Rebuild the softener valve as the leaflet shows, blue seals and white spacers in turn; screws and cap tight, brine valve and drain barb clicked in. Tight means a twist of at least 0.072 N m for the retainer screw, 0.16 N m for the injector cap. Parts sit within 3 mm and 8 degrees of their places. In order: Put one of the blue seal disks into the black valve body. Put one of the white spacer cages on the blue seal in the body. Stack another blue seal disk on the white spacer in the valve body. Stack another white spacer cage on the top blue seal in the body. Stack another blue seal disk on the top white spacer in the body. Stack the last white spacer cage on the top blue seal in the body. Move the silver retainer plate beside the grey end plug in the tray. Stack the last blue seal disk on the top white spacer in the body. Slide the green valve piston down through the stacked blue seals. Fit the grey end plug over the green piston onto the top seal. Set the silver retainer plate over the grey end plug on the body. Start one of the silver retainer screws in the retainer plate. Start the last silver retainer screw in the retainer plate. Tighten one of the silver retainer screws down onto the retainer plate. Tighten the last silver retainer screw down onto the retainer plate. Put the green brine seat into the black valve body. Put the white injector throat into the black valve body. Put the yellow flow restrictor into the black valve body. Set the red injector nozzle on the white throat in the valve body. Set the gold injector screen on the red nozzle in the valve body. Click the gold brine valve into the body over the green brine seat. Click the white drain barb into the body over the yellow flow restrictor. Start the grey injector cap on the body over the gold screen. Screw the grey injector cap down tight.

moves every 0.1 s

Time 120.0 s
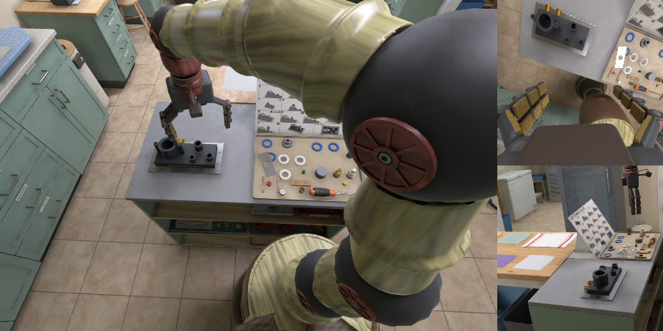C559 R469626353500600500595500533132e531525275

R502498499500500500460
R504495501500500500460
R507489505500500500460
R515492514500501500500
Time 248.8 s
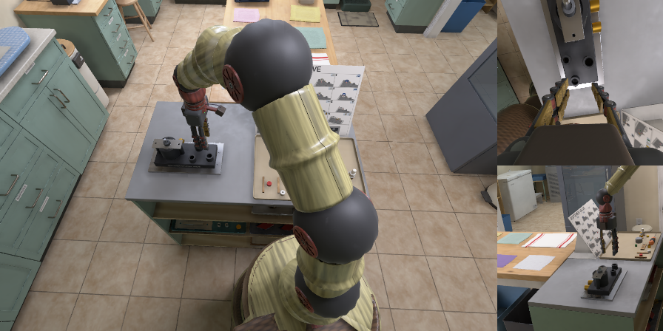C559 R463675385499600501519500598050e508546313

R565503489500509499500
R565503487499509499500
R564505485499510499500
R563506484500510499500
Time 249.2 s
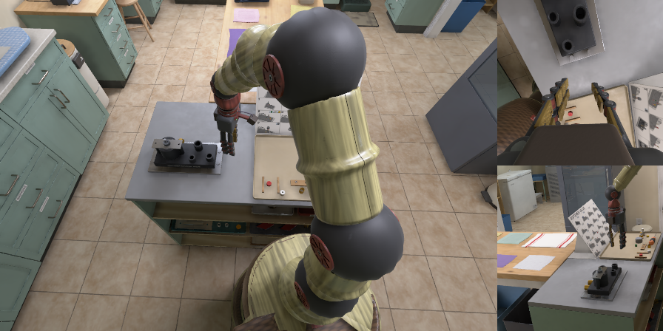C559 R488677380499600500532500595050e520541308

R562508482500510499500
R562508481500509499500
R562510480500509499500
R561511479500508499500
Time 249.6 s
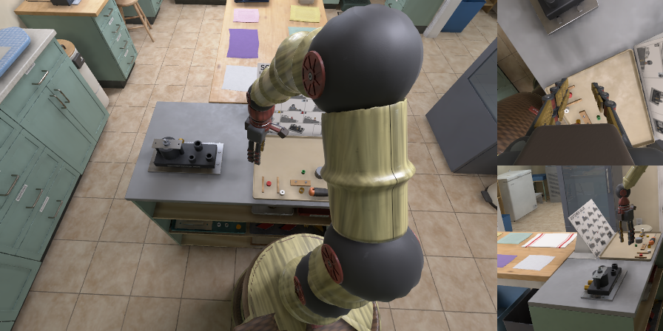C559 R512681373499600501544500590050e530538303

R560513477499508499500
R558515477500507499500
R555518477500506499500
R551520478500505499500
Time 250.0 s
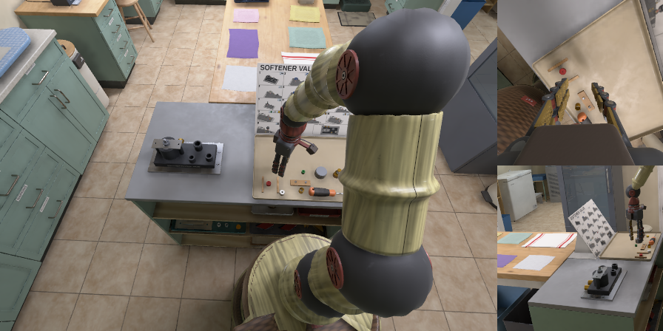C559 R535688364499600500552500586050e538537300

R542521481
R531521485
R518519490
R509516495
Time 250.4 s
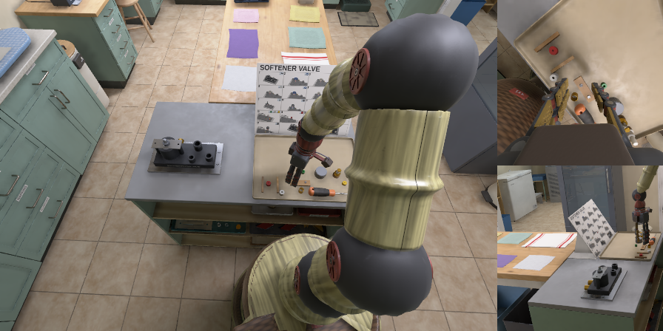C559 R546697359499600500553500585050e543540303

R503508498
R501502499
hold
hold
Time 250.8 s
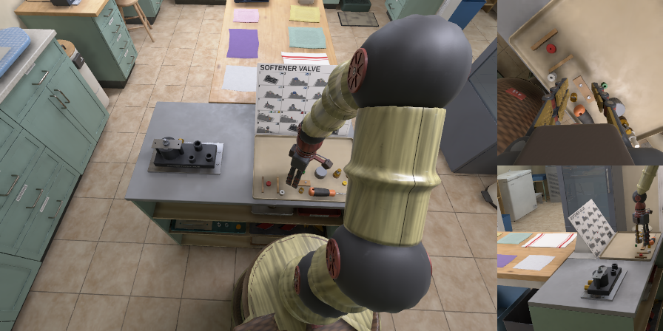C559 R546699359500600500553500585050e544541304

R500499499
hold
hold
R499500499
hold
